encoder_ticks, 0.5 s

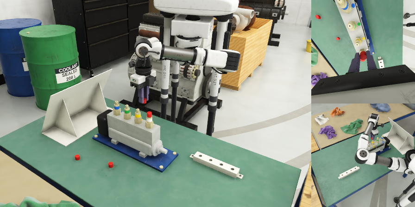R joints -44 102 75 111 73 99 42, 671 -98 275, 0 0 -100, -93 36 0, 19. Torso joints 666. Base. Camera 1612 250 809, -83 -26 -48, -30 95 1
1542,3212,2906,3306,2878,3173,2528,19,666,0,0,2048

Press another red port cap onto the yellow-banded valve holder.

1578,3199,2941,3293,2907,3148,2515,0,666,0,0,2048
